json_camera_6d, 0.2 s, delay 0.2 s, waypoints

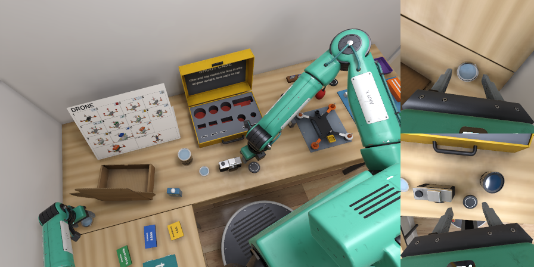R 222 97 1022, 8 40 91, 87 -48 13, 67. L -503 376 1043, 7 40 91, -86 49 -15, 69. Base. Camera 1097, -8 -40 -91
{"right": {"position": [0.222, 0.097, 1.022], "rotation": [-0.488, -0.782, 0.387, 0.869, -0.477, 0.132], "gripper": 0.067}, "left": {"position": [-0.503, 0.376, 1.043], "rotation": [0.507, 0.772, -0.383, -0.859, 0.490, -0.148], "gripper": 0.069}, "base": [0.000, 0.000, 0.000]}

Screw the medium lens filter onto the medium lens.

{"right": {"position": [0.222, 0.097, 1.021], "rotation": [-0.489, -0.783, 0.383, 0.869, -0.476, 0.136], "gripper": 0.067}, "left": {"position": [-0.503, 0.383, 1.058], "rotation": [0.501, 0.781, -0.373, -0.863, 0.484, -0.145], "gripper": 0.069}, "base": [0.000, 0.000, 0.000]}
